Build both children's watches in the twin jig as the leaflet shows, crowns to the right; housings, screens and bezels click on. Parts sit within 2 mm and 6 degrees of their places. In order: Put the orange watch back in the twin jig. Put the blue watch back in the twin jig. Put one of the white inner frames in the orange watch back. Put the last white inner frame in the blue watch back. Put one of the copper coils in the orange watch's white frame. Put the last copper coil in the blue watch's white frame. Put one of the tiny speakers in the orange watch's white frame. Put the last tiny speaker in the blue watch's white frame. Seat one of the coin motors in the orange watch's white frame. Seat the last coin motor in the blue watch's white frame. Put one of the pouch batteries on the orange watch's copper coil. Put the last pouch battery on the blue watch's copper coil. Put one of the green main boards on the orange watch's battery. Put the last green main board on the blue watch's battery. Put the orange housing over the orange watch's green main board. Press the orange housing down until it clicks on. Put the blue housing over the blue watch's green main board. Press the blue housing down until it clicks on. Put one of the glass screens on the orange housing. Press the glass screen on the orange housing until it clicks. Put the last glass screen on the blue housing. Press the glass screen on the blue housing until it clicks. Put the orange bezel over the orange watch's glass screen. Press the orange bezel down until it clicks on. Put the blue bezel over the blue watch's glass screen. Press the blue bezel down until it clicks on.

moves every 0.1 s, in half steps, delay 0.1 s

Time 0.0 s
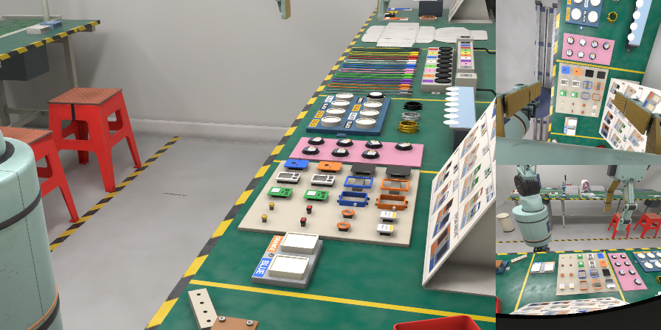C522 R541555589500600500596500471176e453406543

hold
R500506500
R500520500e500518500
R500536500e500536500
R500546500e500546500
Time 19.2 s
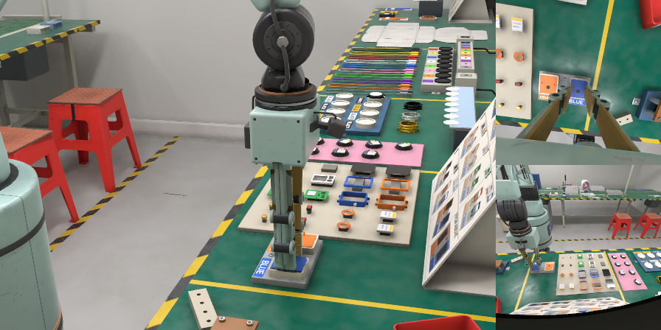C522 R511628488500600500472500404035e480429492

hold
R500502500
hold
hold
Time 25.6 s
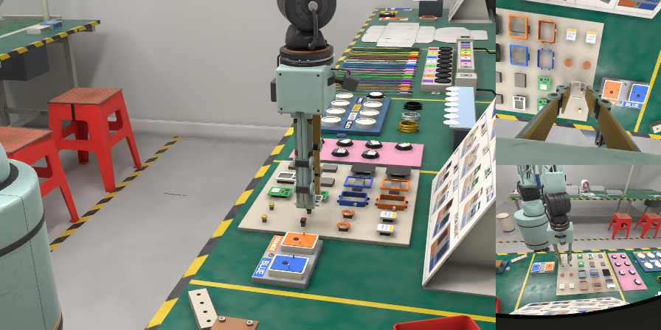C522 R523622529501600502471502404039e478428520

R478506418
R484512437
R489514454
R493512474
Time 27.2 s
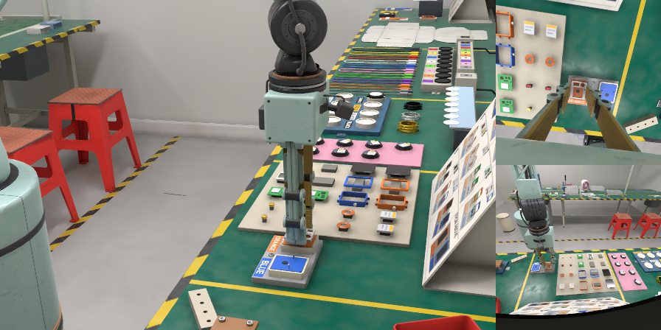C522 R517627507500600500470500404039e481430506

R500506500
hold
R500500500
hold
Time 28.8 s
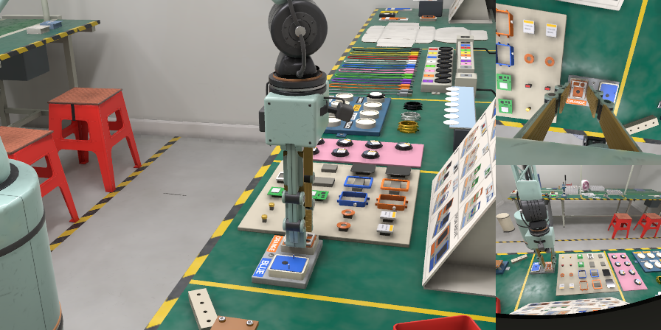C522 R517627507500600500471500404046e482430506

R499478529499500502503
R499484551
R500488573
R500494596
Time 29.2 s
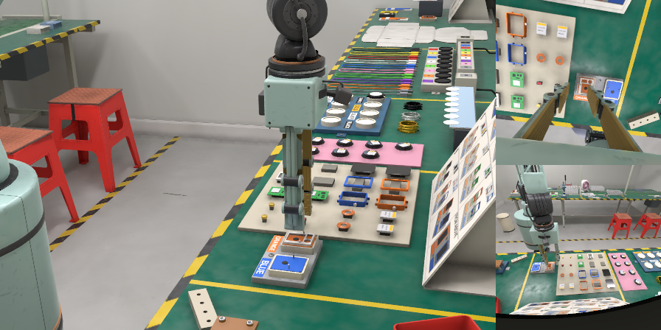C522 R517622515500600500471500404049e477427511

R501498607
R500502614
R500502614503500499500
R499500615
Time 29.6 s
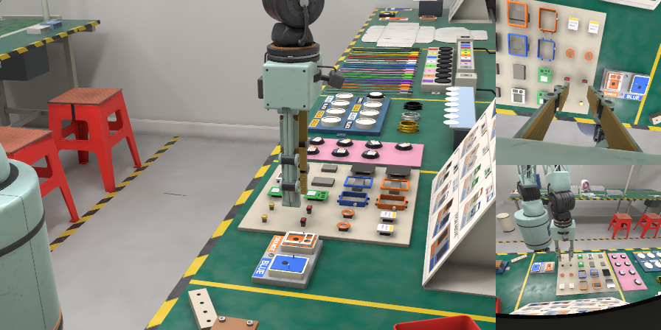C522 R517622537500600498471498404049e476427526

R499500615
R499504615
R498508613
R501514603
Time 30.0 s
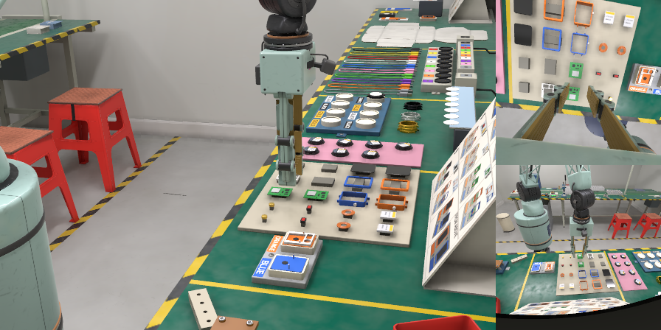C522 R517622561500600498471498404049e473429543

R501520589
R500522569
R500520549
R501514530
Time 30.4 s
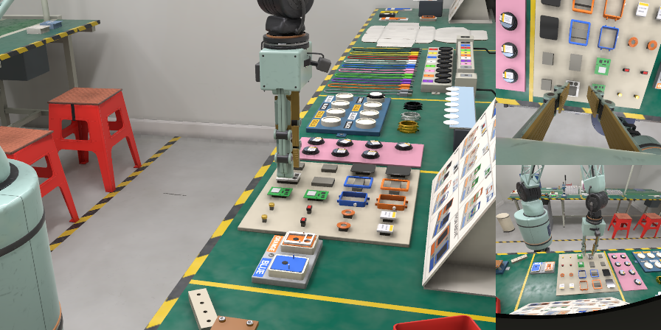C522 R517626578500600498471498404049e473434555

R501508516
hold
hold
R500502500
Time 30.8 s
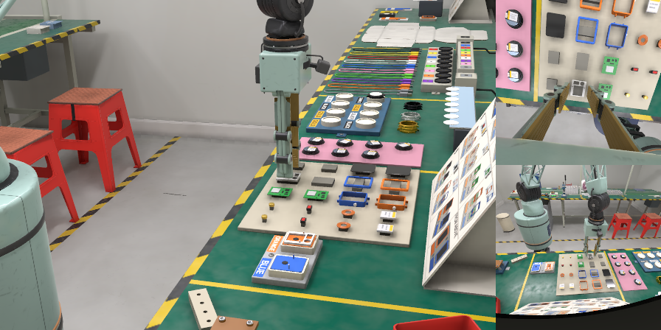C522 R517627581500600499471499404049e474436558

hold
hold
hold
R500508500
R500516500
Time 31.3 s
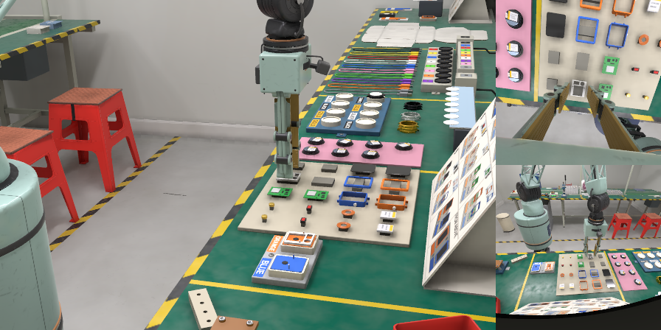C522 R517628582500600500471500404049e474436558

R500518500
R500512500
R500506500
hold
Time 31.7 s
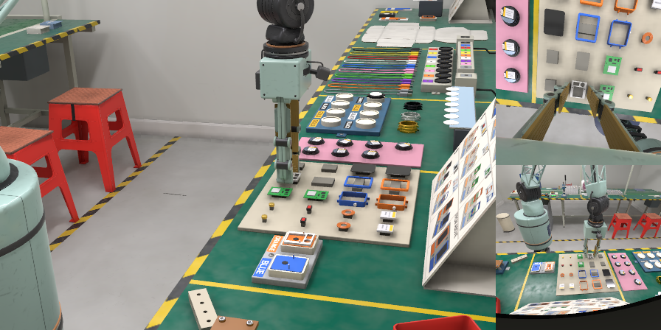C522 R517631581500600500471500404049e476438559

hold
R500500500500500500488
hold
hold
hold
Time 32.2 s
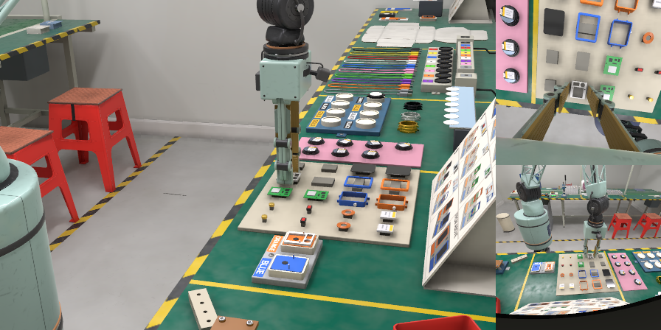C522 R517631582500600500471500404049e476438559

hold
hold
R500500500500500500497
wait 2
R500490500
R498478499
R499466488
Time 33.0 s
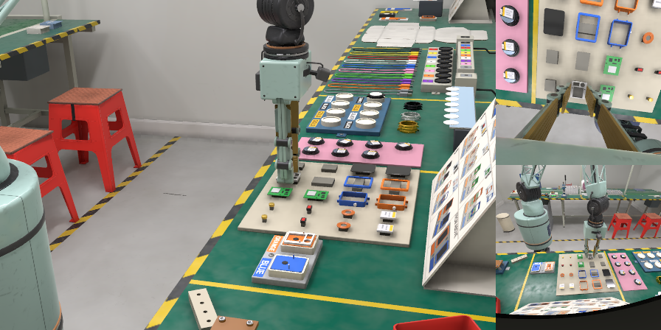C522 R517631582500600500471500404039e476438559

R500464473
R498470450
R494478430
R493490410
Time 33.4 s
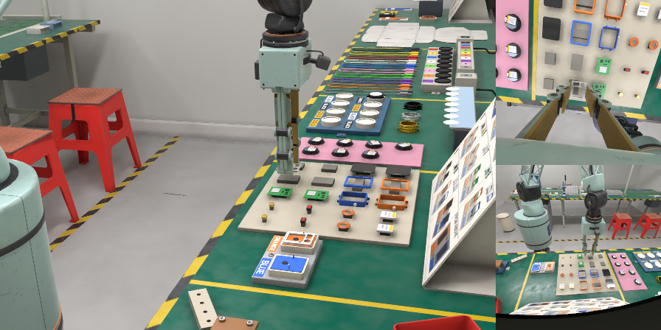C522 R517623576500600500471500404039e472432553

R493496396
R496500391
R493500392
R493500392
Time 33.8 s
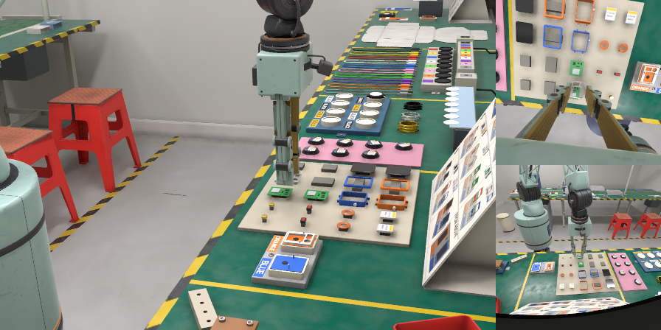C522 R516622556500600501471501404039e473428539

R493500392
R494500390
R494500390
R492500389
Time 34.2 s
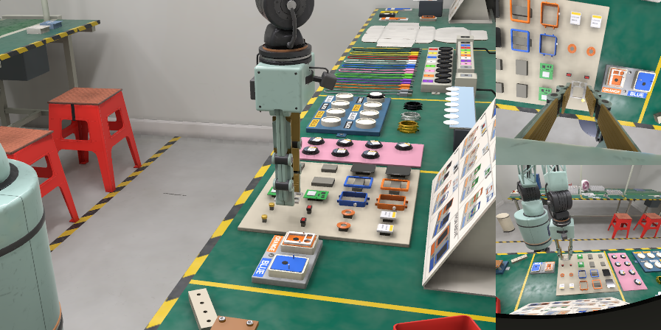C522 R514622533500600502471502404039e475426524

R494502390
R493502392
R492502394
R493504401
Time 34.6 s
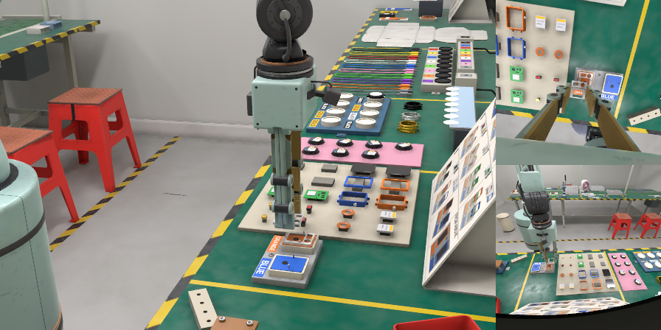C522 R513622510500600502471502404039e475425507

R496508413
R497512434
R499514453
R499512470
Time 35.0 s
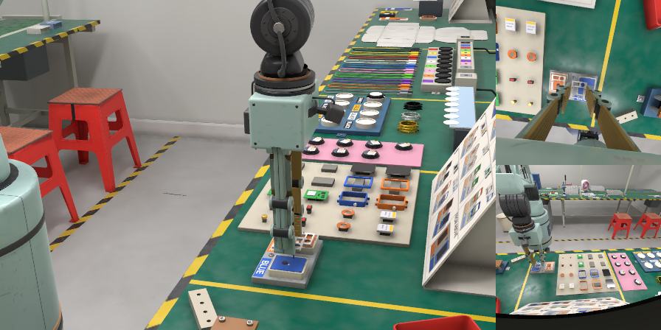C522 R511623492500600502471502404039e476426494

R501508485
hold
R501500498
hold
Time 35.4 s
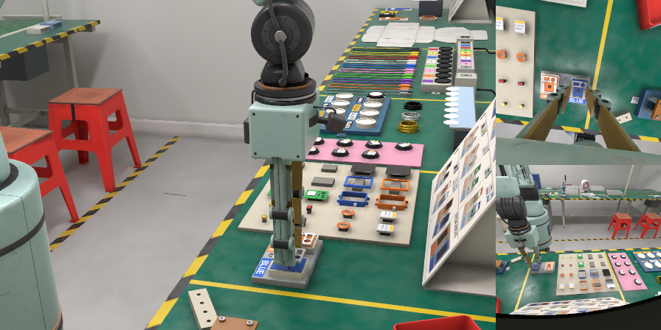C522 R511625488500600500471500404039e478428492

R500500500500500500500
hold
hold
hold
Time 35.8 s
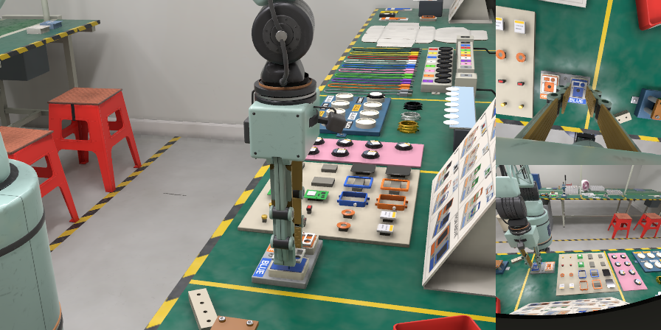C522 R511625488500600500471500404039e478428492

R500506500
R500514500
R500516500
R498510499
R498504499
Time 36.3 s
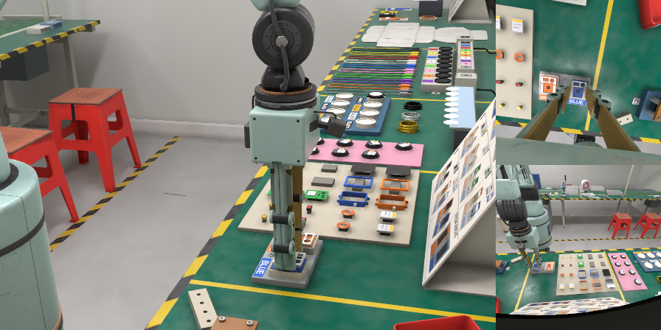C522 R511627488500600500471500404039e480429492

R500504500
hold
hold
hold
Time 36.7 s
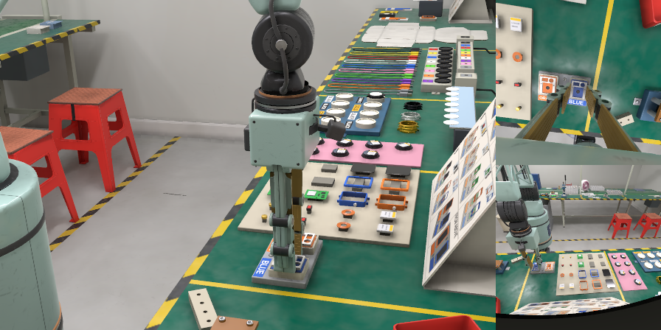C522 R511628488500600500471500404039e480430491

hold
hold
R500500500500500500507
hold
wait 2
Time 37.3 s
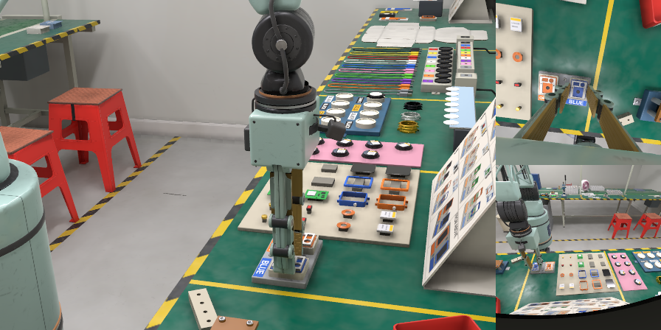C522 R511628488500600500471500404046e480430491

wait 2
R500488500
R501476503
R506472510
R514478520500500500487
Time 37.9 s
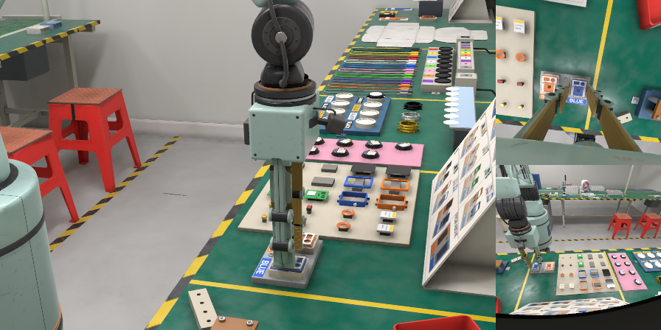C522 R511625488500600500471500404046e478428492

R526484537
R536488553
R547496568
R553502577
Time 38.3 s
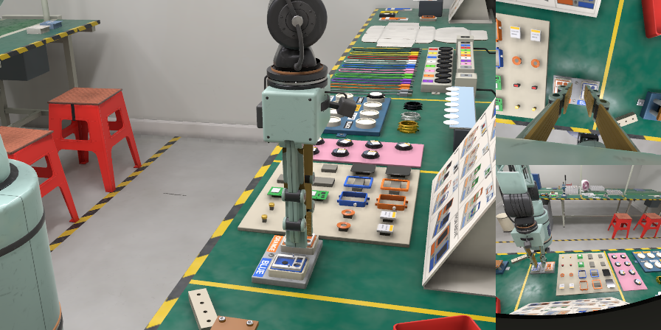C522 R518622497500600500471500404033e476426498

R556506581
R556510581
R551516574
R545522567
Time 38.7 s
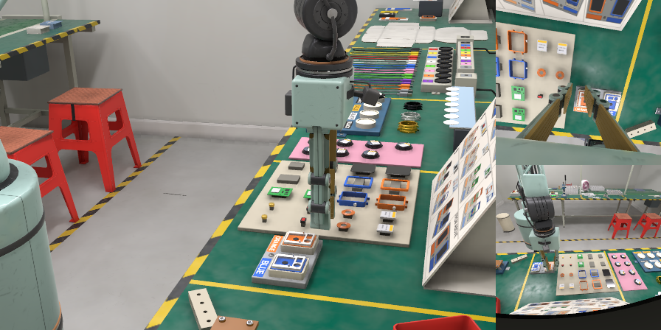C522 R529623514499600499471499404033e481430510

R535520551
R523518534
R514512520
R508508511
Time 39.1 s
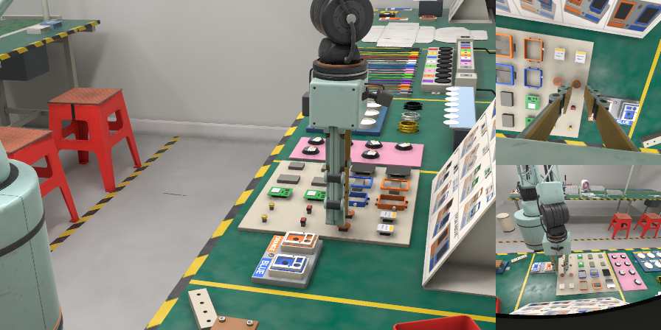C522 R536627523499600499471499404033e487435518

hold
hold
hold
R500500500500502500500
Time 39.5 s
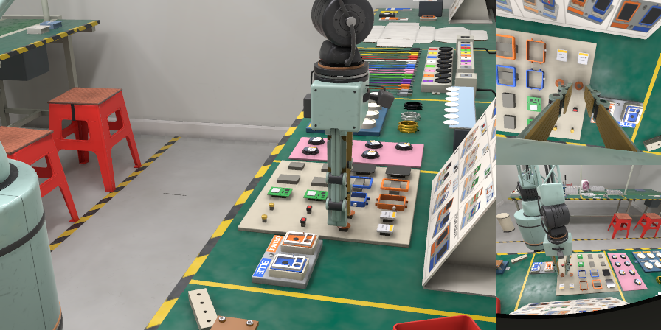C522 R536628524500600500471500404033e487436518

hold
hold
hold
R500508500
R498518499
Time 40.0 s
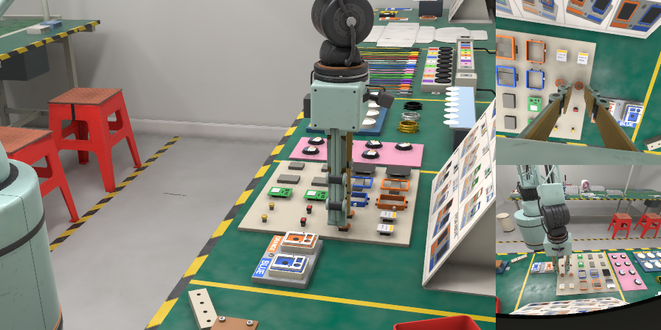C522 R536628524500600500470500405033e487436518

R500520500
R500514500
R500506500
R500504500
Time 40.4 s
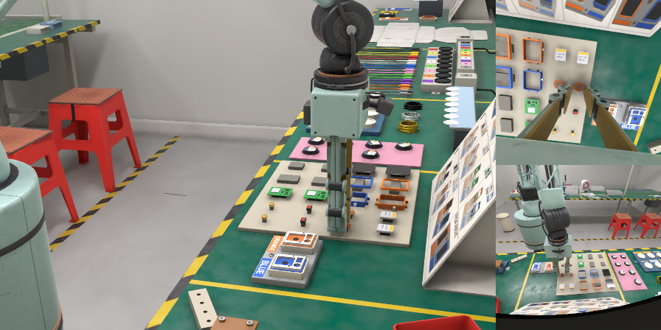C522 R536631524500600500470500405033e490438518

hold
R500500500500500500489
hold
hold
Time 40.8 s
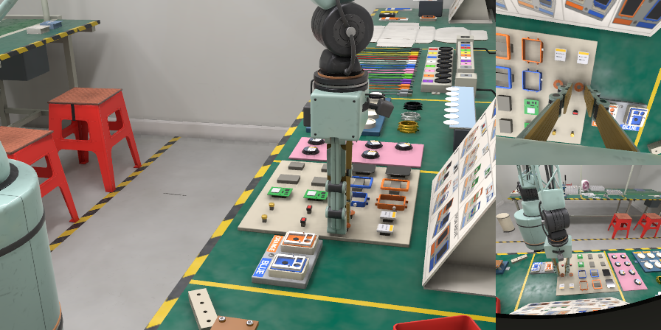C522 R536632524500600500470500405033e490439518

hold
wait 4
R500490500
R498478499
R492466494
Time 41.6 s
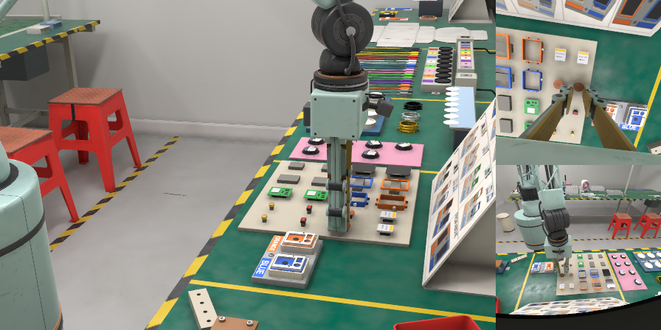C522 R536631524500600500470500405024e490438518

R484462488
R470466479
R456474472
R444488464
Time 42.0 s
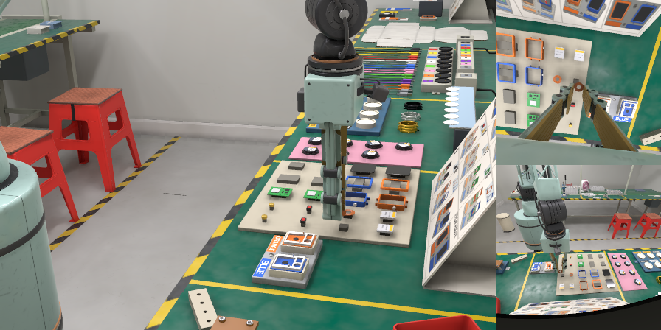C522 R533624522500600500470500405024e483432516

R438498458
R441506457
R447510463
R460512473
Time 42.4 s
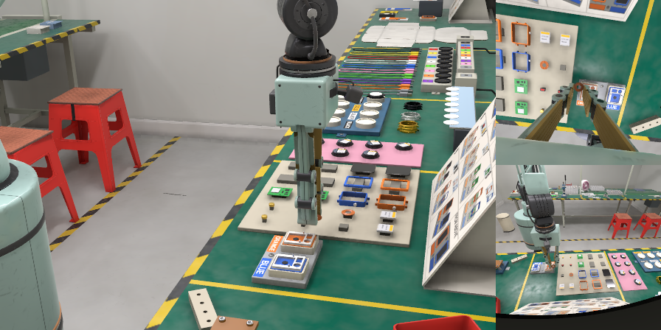C522 R521623513501600500470501405024e478428510

R471512481
R483508489
R490506493
hold
